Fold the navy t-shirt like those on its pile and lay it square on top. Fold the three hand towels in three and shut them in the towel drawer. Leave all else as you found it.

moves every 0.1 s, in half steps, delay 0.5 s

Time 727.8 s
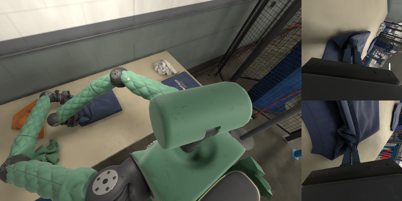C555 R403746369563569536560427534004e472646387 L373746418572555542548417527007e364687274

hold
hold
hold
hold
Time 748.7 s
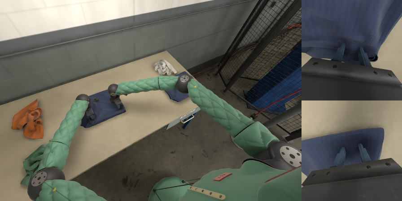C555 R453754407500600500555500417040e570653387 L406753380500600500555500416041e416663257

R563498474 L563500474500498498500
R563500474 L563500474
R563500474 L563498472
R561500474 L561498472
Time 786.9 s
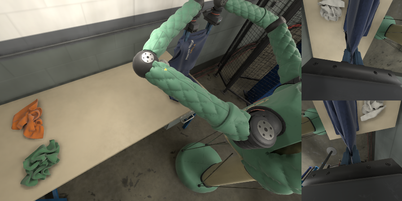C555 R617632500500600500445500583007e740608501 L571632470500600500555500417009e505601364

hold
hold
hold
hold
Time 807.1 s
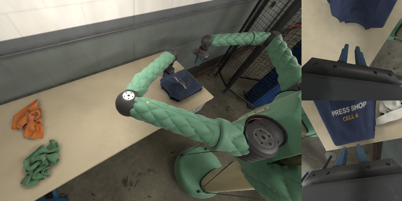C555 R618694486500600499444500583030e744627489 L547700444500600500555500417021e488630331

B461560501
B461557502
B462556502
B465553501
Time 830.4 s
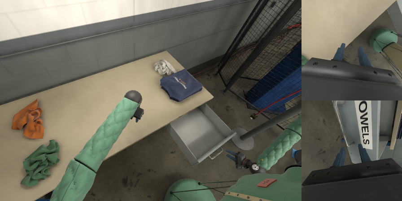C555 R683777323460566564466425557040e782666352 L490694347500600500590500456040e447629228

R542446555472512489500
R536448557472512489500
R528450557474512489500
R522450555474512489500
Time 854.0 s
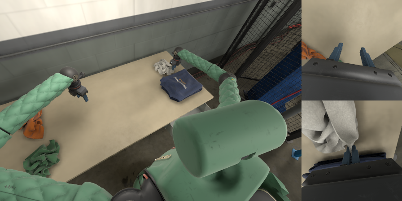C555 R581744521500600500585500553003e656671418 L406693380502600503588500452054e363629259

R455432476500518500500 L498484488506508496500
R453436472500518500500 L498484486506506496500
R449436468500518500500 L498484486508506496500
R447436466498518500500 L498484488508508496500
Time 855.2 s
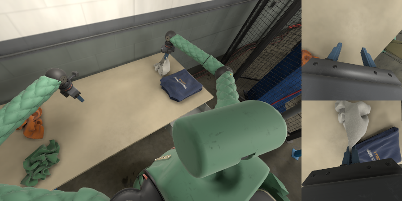C555 R552704509500600500597500525003e647663425 L405684375513598515579499439059e361630244

R440446448494518504500e453492516 L502486488506508496500e500498494
R444446440492518506500e466472515 L504486488506506494500
R448448432492518508500e472476513 L504484488506506494500
R445446424492518508500e476476511 L504484488504508494500
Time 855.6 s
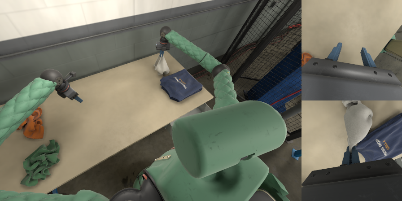C555 R539692501500600500599500512003e640661428 L405681372517597519576500434059e361630240

R447450418490516508500e478472511 L504484488504508494500
R449448412490516508500e478480509 L504484490506508494500
R453450408490518508500 L504486488506508496500
R455452405490518508500 L504486488504506496500
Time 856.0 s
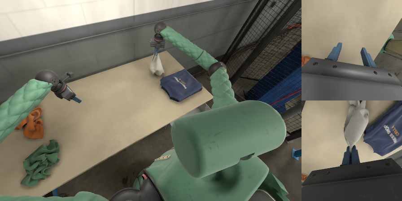C555 R526681491497600497600503499003e635658430 L405678371521595522572500431059e361629235

R455450401490518508500 L506486488504506494500
R459450401490516508500 L506486490506508494500
R461450403490516508500 L506486490506508494500
R463450407490516508500e470498507 L504486490506508496500
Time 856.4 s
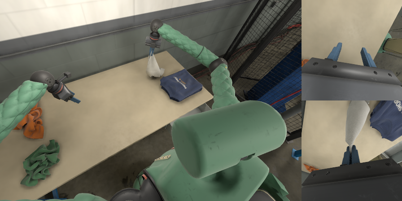C555 R514670473490599492599509486003e633652432 L405675368527593524568499427059e361630232

R465448407490518508500e466490509 L504486490506508494500
R467446411490518508500e466496507 L506486490504506494500
R469446415488516506500e458500507 L504486490504506494500
R471444419486512506500e456496507 L504482490504508494500
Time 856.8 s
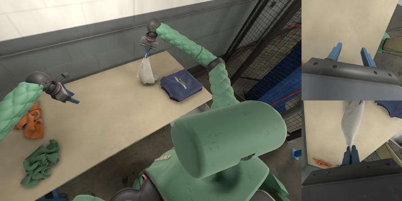C555 R505660453483598488595513473003e629652433 L406673366532591526564499423059e361631228

R473448423484510505500e458492509 L504486490504508494500
R473442423482512505500e456490509 L506484492504508494500
R477442423480512505500e456494507 L506486492504508494500
R479440421480510505500e456496505 L506484490504506494500
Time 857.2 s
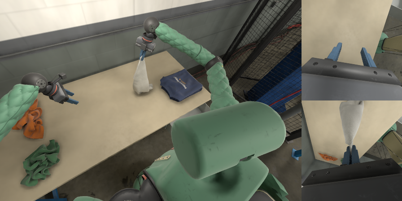C555 R498652436477596484591515462003e624651434 L406671365537589527560500420059e361631225

R483442423480510503500 L506486490504506494500
R483442423482510503500 L504486490504508494500
R485446426482510505500 L504488492504508494500
R488444428482510505500 L504486492504506494500
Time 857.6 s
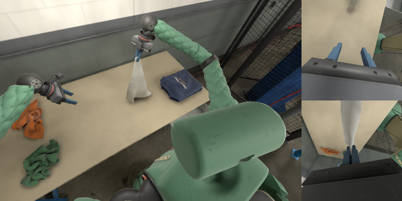C555 R490639417471593476586514451003e616648436 L406668362543586528555499416059e362632223

R492448436484508505500 L506488494504506494500
R494454444486508502500 L506488494504506496500
R496462454488506502500 L504490494502506498500
R499466460490506502500 L504490496502504498500
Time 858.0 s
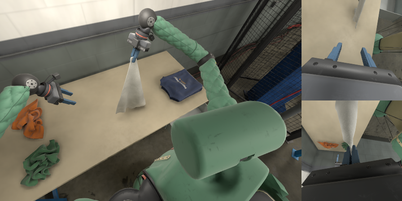C555 R485627400467588466582509443003e608645437 L407665361548583528550499414059e362632221

R499472468490504502500 L504492498502502496500
R501476474492504502500 L504492496502502498500
R501484484
R502488488498502500500
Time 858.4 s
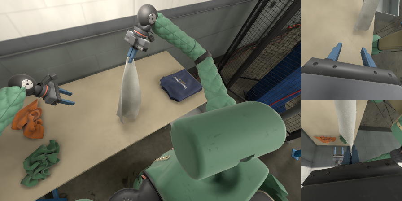C555 R482617386462583459578504437003e602642438 L407663359553580527546500411059e362633219

L504496500500500498500
hold
hold
hold
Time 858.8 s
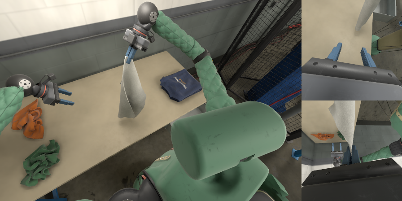C555 R481611379460580455576501435003e600640438 L407662358555579527544500410059e362633218

hold
hold
R506498500
R510498500 L504496500
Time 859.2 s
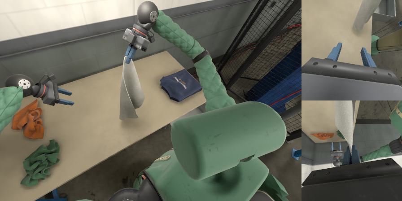C555 R481610378460579454575500434003e599640438 L407662358556578527544500410059e362634218

hold
hold
hold
hold
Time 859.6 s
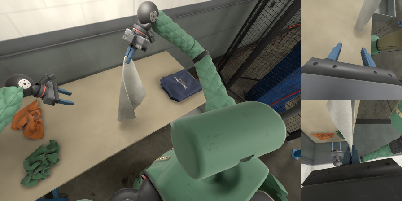C555 R481610378460579454575500434003e599640438 L407662358556578527544500410059e362634218

hold
hold
hold
hold
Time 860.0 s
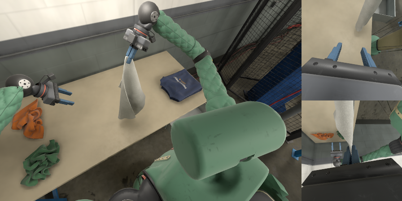C555 R482610378460579454575500434003e600640438 L407662358556578527544500410059e362634218

hold
hold
hold
hold
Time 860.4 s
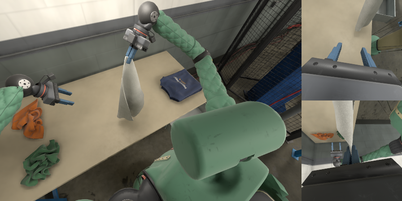C555 R482610378460579454575500434003e599640438 L407662358556578527544500410059e362634218

hold
hold
hold
hold
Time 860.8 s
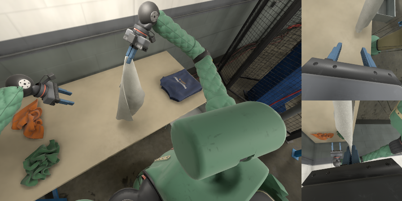C555 R482610378460579454575500434003e599640438 L407662358556578527544500410059e362634219

hold
hold
hold
hold
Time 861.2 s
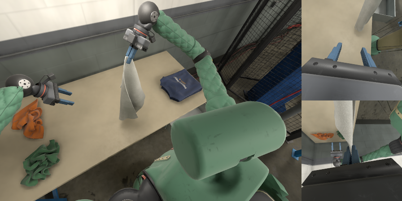C555 R482610378460579454575500434003e599640438 L407662358556578527544500410059e362634219

hold
hold
hold
hold
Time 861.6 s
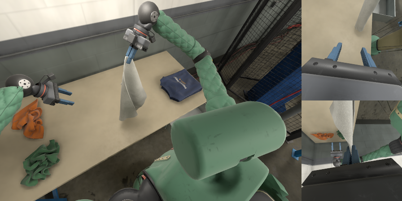C555 R482610378460579454575500434003e599640438 L407662358556578527544500410059e362634219

hold
hold
hold
hold
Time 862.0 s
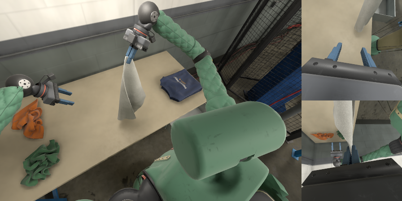C555 R482610378460579454575500434003e599640438 L407662358556578527544500410059e362634219

hold
hold
hold
hold
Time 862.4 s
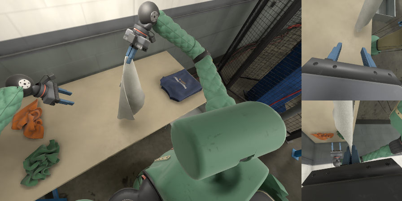C555 R482610378460579454575500434003e599640438 L407662358556578527544500410059e362634219

hold
hold
hold
hold
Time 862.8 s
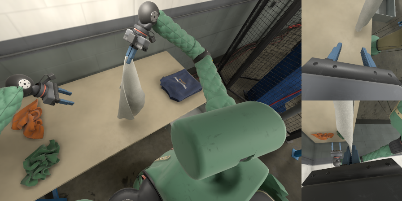C555 R482610378460579454575500434003e599640438 L407662358556578527544500410059e362634219

hold
hold
hold
hold
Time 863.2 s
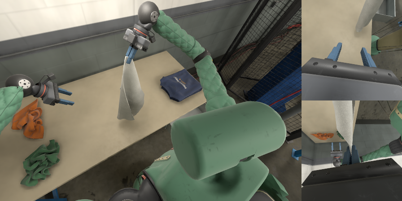C555 R482610378460579454575500434003e599640438 L407662358556578527544500410059e362634219

hold
hold
hold
hold
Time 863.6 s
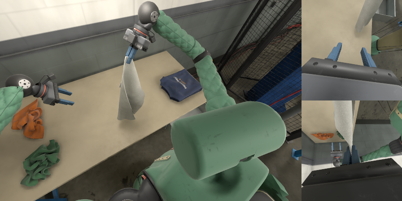C555 R482610378460579454575500434003e599640438 L407662358556578527544500410059e362634219

hold
hold
hold
hold
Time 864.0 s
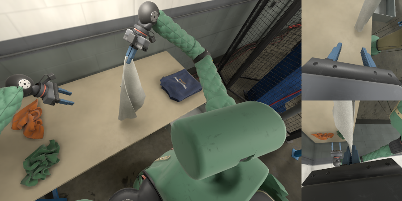C555 R482610378460579454575500434003e599640438 L407662358556578527544500410059e362634219

hold
hold
hold
hold
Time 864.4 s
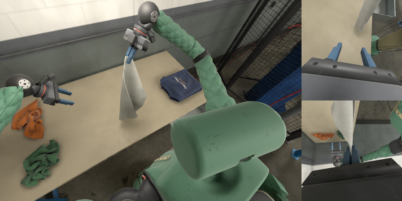C555 R482610378460579454575500434003e599640438 L407662358556578527544500410059e362634219

hold
hold
hold
hold
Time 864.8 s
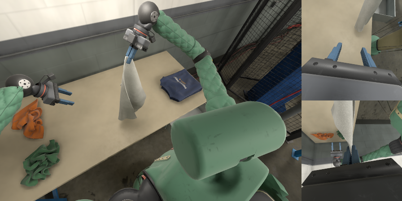C555 R482610378460579454575500434003e599640438 L407662358556578527544500410059e362634219

hold
hold
hold
hold
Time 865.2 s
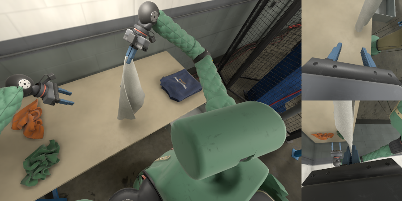C555 R482610378460579454575500434003e599640438 L407662358556578527544500410059e362634219

hold
hold
hold
hold
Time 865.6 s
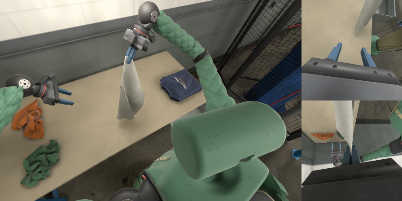C555 R482610378460579454575500434003e599640438 L407662358556578527544500410059e362634219

hold
hold
hold
hold
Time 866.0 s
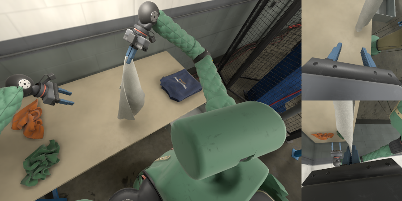C555 R482610378460579454575500434003e599640438 L407662358556578527544500410059e362634219

hold
hold
hold
hold
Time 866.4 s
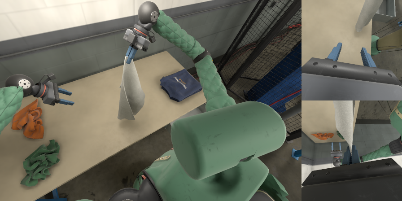C555 R482610378460579454575500434003e599640438 L407662358556578527544500410059e362634219

hold
hold
hold
hold
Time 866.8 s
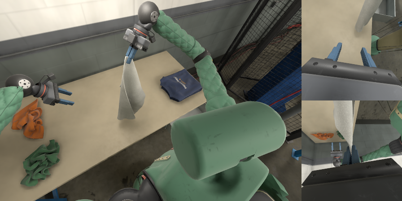C555 R482610378460579454575500434003e599640438 L407662358556578527544500410059e362634219

hold
hold
hold
hold
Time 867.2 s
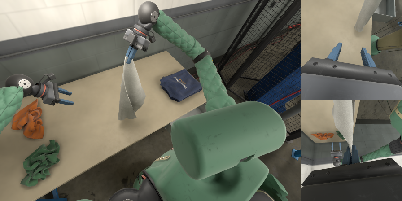C555 R482610378460579454575500434003e599640438 L407662358556578527544500410059e362634219

hold
hold
hold
hold
hold
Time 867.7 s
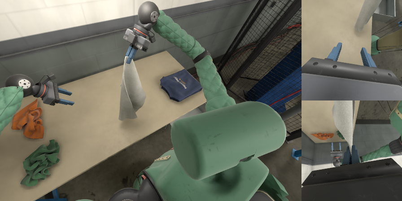C555 R482610378460579454575500434003e599640438 L407662358556578527544500410059e362634219

hold
hold
hold
hold
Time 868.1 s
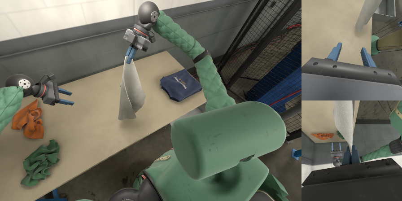C555 R482610378460579454575500434003e599640438 L407662358556578527544500410059e362634219

hold
hold
hold
hold
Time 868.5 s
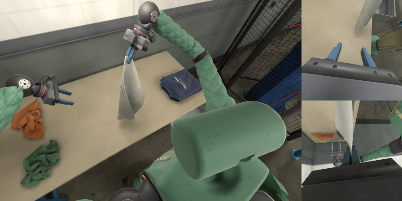C555 R482610378460579454575500434003e599640438 L407662358556578527544500410059e362634219

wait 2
R504500500 L506498502
R504502500 L510500504502502498500
R504508500 L516506507502502496500
R504512500 L520510509504502494500
R504518500 L529512515504502492500
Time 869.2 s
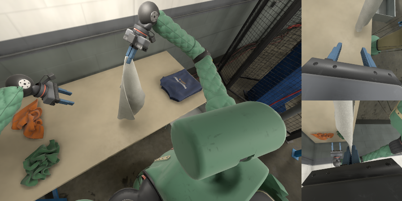C555 R482610378460579454575500434003e599640438 L407662358556578527544500410059e362634219

R504522498 L537514519506502488500e497512526
R504526498 L543518523506502486500e499518532
R504528500 L545520524508504486497e497528534
R504524500 L549522524507504484500e499530536
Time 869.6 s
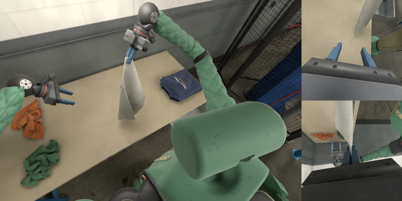C555 R482611378460579454575500434003e600641438 L408663359557578527543500410059e362634219

R504528500 L553524524507504484500e499536536
R504516500 L551516524509504484500e499526534
R504522498 L553522524507502484500e501538540
R504514498 L555518526507502484500e501536540
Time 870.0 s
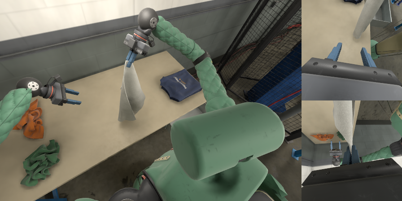C555 R482617378460579454575500434003e601644438 L415667363564571529542499409059e362637223

R504508498 L555516524508504486500
R504510498 L557520522506504488500
R504506500 L557516524504502490500
R504506500 L557516524504502490500
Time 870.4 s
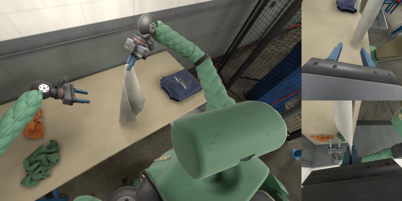C555 R482622378460579454575500434003e603647437 L425672369572562531539500408056e362642228

R504504500 L559514522504502490500e506530546
R504504498 L557512518504502490500e508528546
L551510516504502492500e507528542
L543510515504502494500e507528538
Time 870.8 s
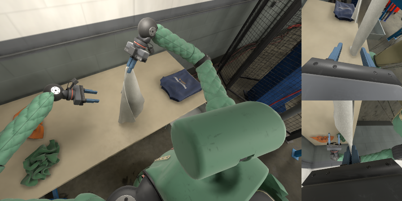C555 R482625378460579454575500434003e604649437 L435676374579553531537500407056e362649234

R502498500 L534506511
L522502507502500496500
L516500503
hold
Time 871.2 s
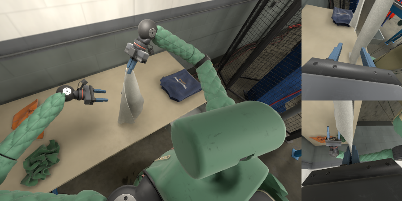C555 R482627378460579454575500434003e605650437 L447680379583546531535500406056e363654242

hold
hold
hold
hold
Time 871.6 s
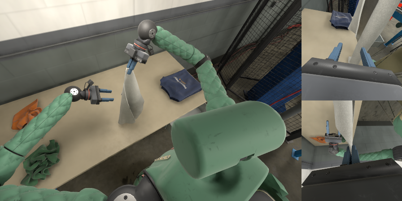C555 R482628378460579454575500434003e605650437 L455682382586541531534500406056e364658246

L502498500
hold
hold
hold
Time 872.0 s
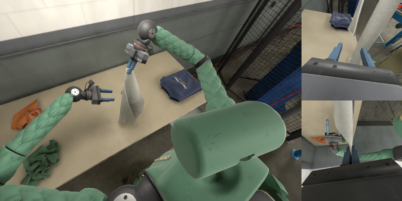C555 R482628378460579454575500434003e605650437 L456683382586541531534500406056e364659247

hold
hold
hold
hold
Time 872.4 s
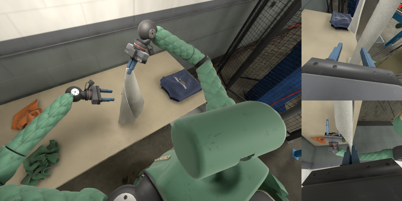C555 R482628378460579454575500434003e605650437 L456683382586541531534500406056e364659247

hold
L506500502500500500497
L510502504
L520508507500500500497
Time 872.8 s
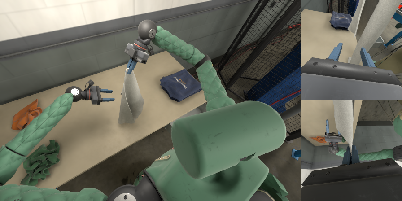C555 R482628378460579454575500434003e605650437 L456683382586541531534500406056e364659247

L528514511500500500492
L532518513
L537518515500500500496e507512538
L537518515
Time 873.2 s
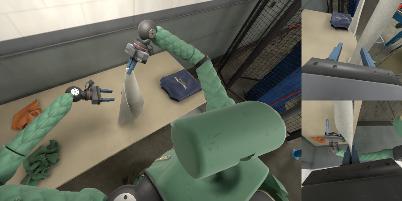C555 R482628378460579454575500434003e605650437 L456683382586541531534500406053e364659247

L537518515500500502496
L534518513
L530514511500500500500
L522510507
